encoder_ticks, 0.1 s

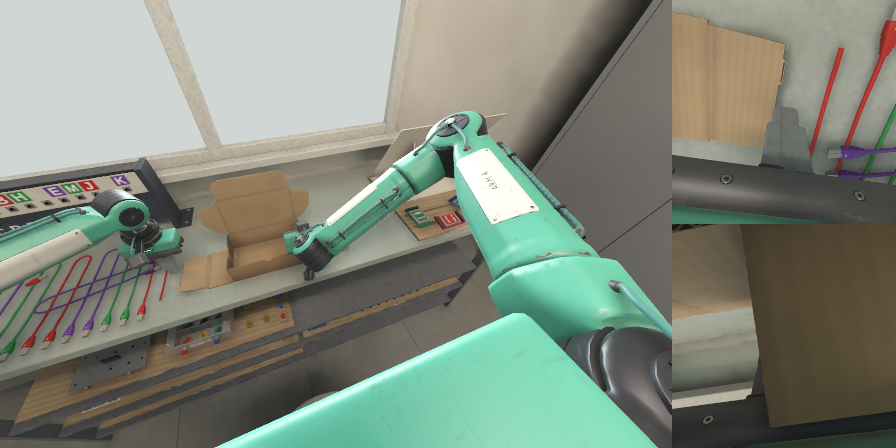R joints 96 24 -126 116 16 -77 121, 625 -87 846, 87 1 -49, 0 100 1, 2. L joints 83 49 -90 99 85 -85 49, 598 266 844, -1 0 -100, 3 100 0, 0. Torso joints 563. Base. Head -20 45. Camera 130 -27 1356, 66 -24 -71, -34 -94 0
3146,2321,610,3372,2230,1171,3425,2,2991,2601,1020,3173,3010,1076,2605,0,563,0,0,2048,1821,2560

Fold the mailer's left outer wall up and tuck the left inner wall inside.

3140,2321,605,3366,2224,1177,3426,0,2990,2605,1021,3171,3011,1079,2598,0,562,0,0,2048,1821,2560
